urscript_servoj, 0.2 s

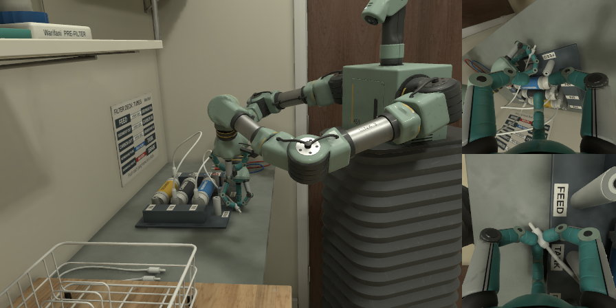R joints 71 55 -95 111 93 -59 124, 466 -202 11, 16 38 -91, 63 -75 -20, 11, tips 0 -11 127, 13 7 131, -14 5 131. L joints 72 4 -59 79 -137 115 102, 504 -104 174, -13 -41 -90, 28 86 -43, 32, tips 0 24 133, 21 -13 132, -21 -13 133. Torso joints 444. Base. Camera 777 1004 552, -23 -93 -27, -96 26 -6
servoj([1.2439, 0.9672, -1.6643, 1.9288, 1.6196, -1.0320, 2.1590]) # right
rq_move(235) # right
set_thumb([0.000, -0.011, 0.127]) # right
set_index([0.013, 0.007, 0.131]) # right
set_middle([-0.014, 0.005, 0.131]) # right
servoj([1.2590, 0.0729, -1.0364, 1.3805, -2.3837, 2.0114, 1.7866]) # left
rq_move(197) # left
set_thumb([0.000, 0.024, 0.133]) # left
set_index([0.021, -0.013, 0.132]) # left
set_middle([-0.021, -0.013, 0.133]) # left
set_torso([0.444])
set_base([0.000, 0.000, 0.0000])

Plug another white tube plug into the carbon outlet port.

servoj([1.2651, 0.9760, -1.6622, 1.9516, 1.6342, -1.0521, 2.1785]) # right
rq_move(255) # right
set_thumb([0.000, -0.012, 0.130]) # right
set_index([0.001, 0.002, 0.121]) # right
set_middle([-0.002, 0.004, 0.122]) # right
servoj([1.2590, 0.0729, -1.0363, 1.3816, -2.3839, 2.0117, 1.7875]) # left
set_index([0.021, -0.012, 0.132]) # left
set_middle([-0.021, -0.012, 0.133]) # left
set_base([0.000, 0.000, -0.0001])
